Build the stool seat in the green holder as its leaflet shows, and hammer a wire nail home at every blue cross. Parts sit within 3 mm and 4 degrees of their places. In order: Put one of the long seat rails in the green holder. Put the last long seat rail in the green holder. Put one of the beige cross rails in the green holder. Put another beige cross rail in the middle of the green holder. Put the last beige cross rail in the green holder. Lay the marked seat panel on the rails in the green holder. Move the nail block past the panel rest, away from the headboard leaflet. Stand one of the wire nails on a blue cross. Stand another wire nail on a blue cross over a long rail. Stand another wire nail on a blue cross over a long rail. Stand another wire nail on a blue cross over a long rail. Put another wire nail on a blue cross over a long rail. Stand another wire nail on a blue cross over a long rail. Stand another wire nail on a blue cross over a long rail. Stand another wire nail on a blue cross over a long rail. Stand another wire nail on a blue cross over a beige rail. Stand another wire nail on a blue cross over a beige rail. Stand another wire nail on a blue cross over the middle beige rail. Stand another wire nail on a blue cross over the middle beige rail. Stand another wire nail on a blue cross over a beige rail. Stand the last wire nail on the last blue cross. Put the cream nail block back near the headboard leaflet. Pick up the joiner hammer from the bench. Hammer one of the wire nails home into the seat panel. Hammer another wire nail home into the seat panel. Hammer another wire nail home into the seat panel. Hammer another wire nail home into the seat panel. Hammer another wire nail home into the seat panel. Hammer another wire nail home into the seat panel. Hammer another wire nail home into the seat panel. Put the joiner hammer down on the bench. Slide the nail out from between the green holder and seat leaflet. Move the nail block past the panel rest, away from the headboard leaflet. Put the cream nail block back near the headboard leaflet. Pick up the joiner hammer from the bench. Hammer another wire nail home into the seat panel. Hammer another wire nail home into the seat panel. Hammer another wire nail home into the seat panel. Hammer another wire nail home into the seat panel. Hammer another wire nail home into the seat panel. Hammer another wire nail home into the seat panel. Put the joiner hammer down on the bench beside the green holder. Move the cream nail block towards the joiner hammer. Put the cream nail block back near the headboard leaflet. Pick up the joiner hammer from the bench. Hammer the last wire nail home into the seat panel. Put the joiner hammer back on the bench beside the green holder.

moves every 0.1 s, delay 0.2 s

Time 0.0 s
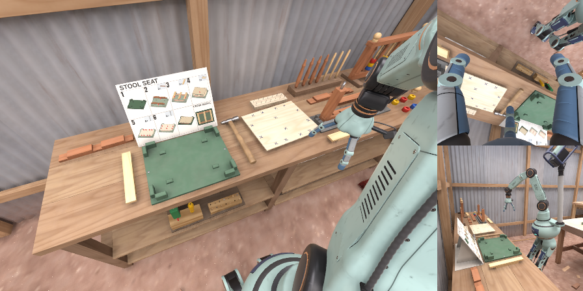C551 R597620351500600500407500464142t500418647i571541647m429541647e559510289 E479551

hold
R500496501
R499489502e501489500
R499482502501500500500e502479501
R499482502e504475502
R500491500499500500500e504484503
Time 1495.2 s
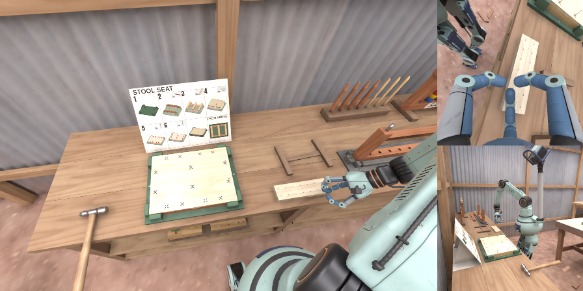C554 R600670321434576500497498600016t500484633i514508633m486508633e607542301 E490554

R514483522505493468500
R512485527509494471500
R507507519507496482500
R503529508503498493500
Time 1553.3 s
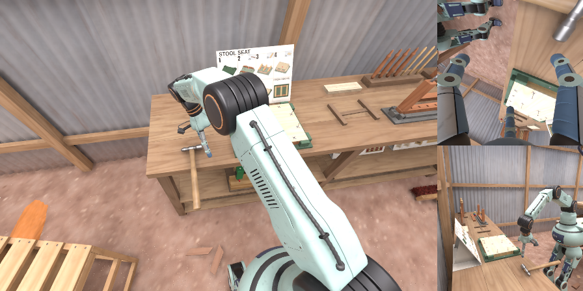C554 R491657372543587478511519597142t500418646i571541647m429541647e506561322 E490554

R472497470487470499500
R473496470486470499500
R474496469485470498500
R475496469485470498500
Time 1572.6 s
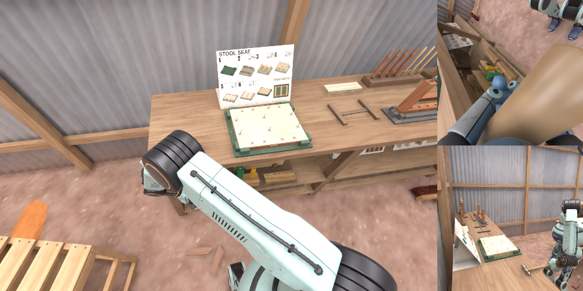C554 R485704330570570510430571490031t500529605i487493627m513478611e477583304 E490554

Rt500398535i578547520m419561533
Ri566545512m428559520
Rt500457494i547534496m459533499
Rt500484496i522515493m483515494
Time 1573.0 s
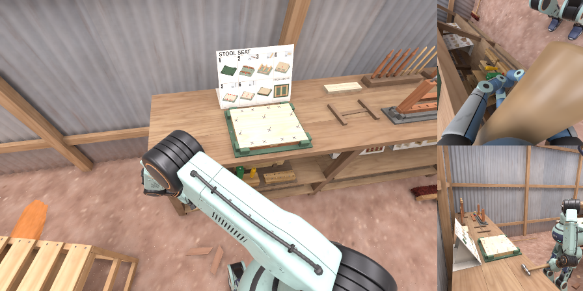C554 R485704330570570510430571490040t500465652i523506653m474500652e477583304 E490554

R499499500m493508496
R495496500t500495499
R492492499t500505500i494497499m503500498
R491489499500500498500t500521500i489494499m509496498
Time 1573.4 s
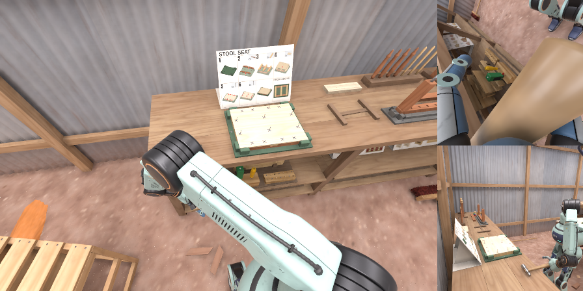C554 R485704330570570510430571490142t500421646i572541648m432537650e477583304 E490554

R492488499501501495500t500517500
R493486499501501492500t500509500i495498498m506497498
R494485500501501489500t500502500i493496499m508496499
R495486500502501488500i491495499m509495499
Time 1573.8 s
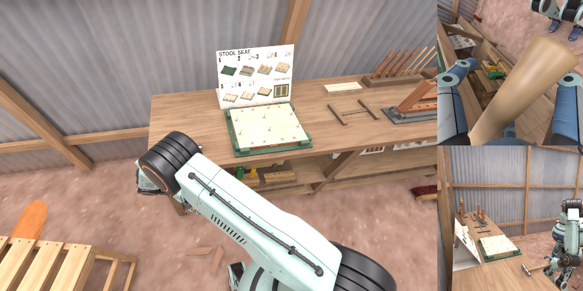C554 R482699330573568510433573490121t500436646i562535648m439535648e476582302 E490554

R495487500502501489500t500503500i491495499m510495500
R496489500501500491500t500505500i490495500m510494500
R497492500501500493500t500507500i489494500m511494500
Rt500507500i489494500m510494500
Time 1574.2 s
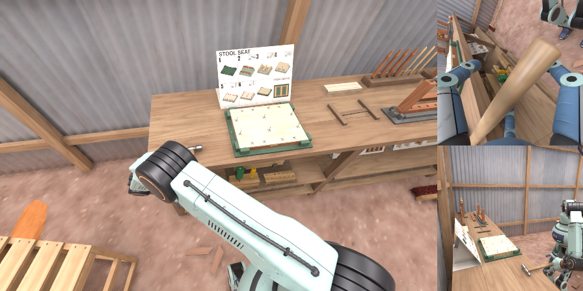C554 R480692329583555511445583493106t500438646i553530646m448530646e473587299 E490554

Rt500507500i490494499m510494497
Rt500507500i490494494m510494493
R500500500t500508500i494497497m505497497
Rt500510498i495497495m503498496
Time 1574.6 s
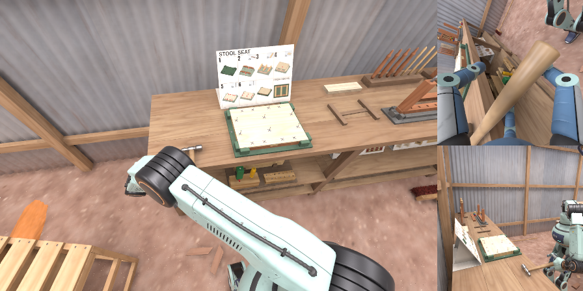C554 R479690329586550511450587494082t500446646i541524646m460523646e473590298 E490554

Rt500510495i499499499m500500499
Rt500508499i489493495m511493494
Rt500503497i500500498m501500499
Rt500504499i497498499m504498499
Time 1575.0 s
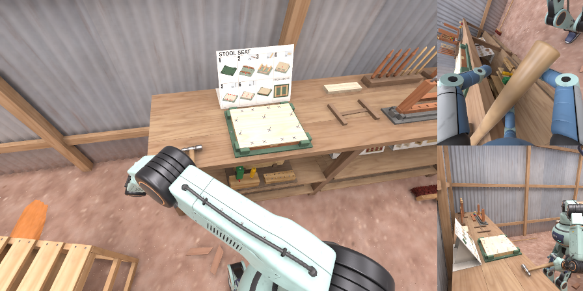C554 R479690329586550511450587494064t500458644i533519641m466519641e473590298 E490554

R501501500t500513495i488493496m511494496
R502501500t500517493i482490491m518490491
R502501501t500522488i475486483m524486483
Rt500520486i476486475m523486476
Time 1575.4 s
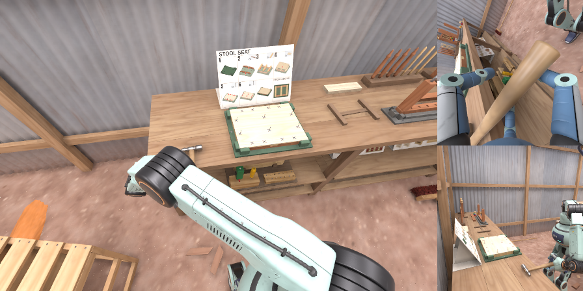C554 R479690329586550511450587494050t500465642i528516639m473516638e473590298 E490554

R500500500t500514485i484490482m516490483
Ri492496493m508495494
Rt500506495i493499498m507499499
Rt500490507i516513512m487510511
